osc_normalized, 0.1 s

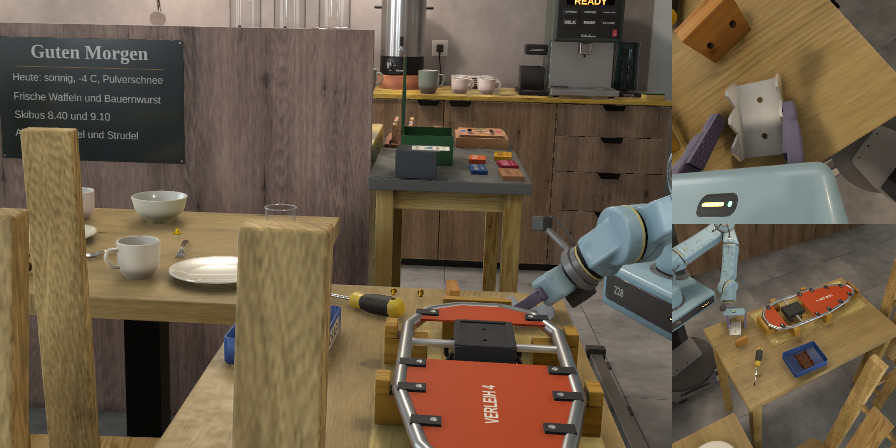R 418 85 9, 52 -54 -67, -72 -69 0, 72. Base. Camera 1077 1417 445, -25 -95 -21, -97 25 2

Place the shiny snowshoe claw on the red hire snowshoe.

[0.000, 0.000, 0.000, 0.000, 0.000, 0.000, 0.12, 0.000, 0.000, 0.000]
